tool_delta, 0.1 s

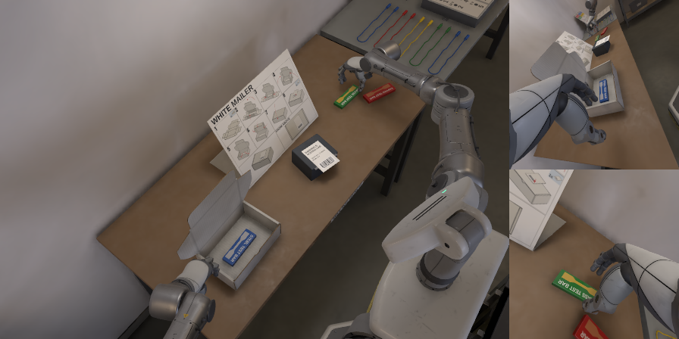R 287 1302 1272, 0 100 0, -71 0 70, 61, tips 12 12 134, 26 90 135, 7 90 135, -11 44 71. L -211 1214 449, 2 100 6, -29 6 -95, 62, tips 12 -12 134, 26 -90 136, 7 -90 136, -11 -43 71. Base. Camera 1376, -6 82 56, 100 7 0

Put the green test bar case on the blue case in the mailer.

R500499499500499500501t499500500i500500500m500500500r500500499 L501501499500500500499t500500500i500500500r500500500 B500500500
